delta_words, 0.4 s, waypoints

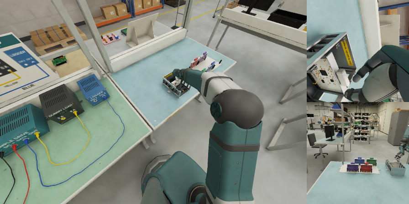R 205 572 586, 46 80 39, -63 -1 77, 8, tips 15 30 125, 15 63 126, 6 43 73. Base. Head 52 58. Camera 716, 0 85 53, 100 0 0

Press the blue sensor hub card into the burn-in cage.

R right 18 up 2 near 36 tipaway 1 tipright 2 close 1t500500499i500500500m500500500 B500500500 E499500
